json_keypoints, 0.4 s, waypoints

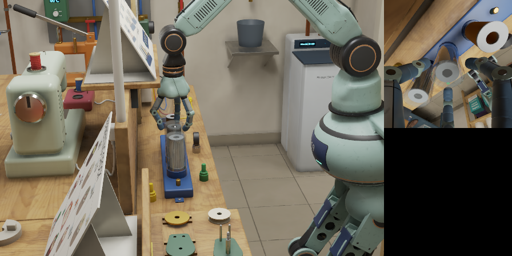R 517 22 125, 0 0 -100, -96 -28 0, 64, tips 0 -41 147, 35 20 146, -35 20 147. Base. Camera 603 1614 747, -8 -93 -37, -100 9 -2
{"arm": {"points": [516.6, 22.0, 245.3, 557.7, 34.0, 125.5, 476.7, 10.3, 125.1], "thumb": [0.0, -40.5, 146.6], "index": [34.7, 19.9, 146.3], "middle": [-34.6, 20.1, 146.5]}, "base": [0.0, 0.0, 0.000]}

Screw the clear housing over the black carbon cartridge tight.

{"arm": {"points": [516.6, 22.1, 249.5, 557.7, 39.0, 129.7, 476.5, 5.4, 129.3], "thumb": [0.0, -42.0, 146.6], "index": [36.7, 20.6, 146.3], "middle": [-36.6, 20.9, 146.5]}, "base": [-0.2, 0.5, 0.000]}
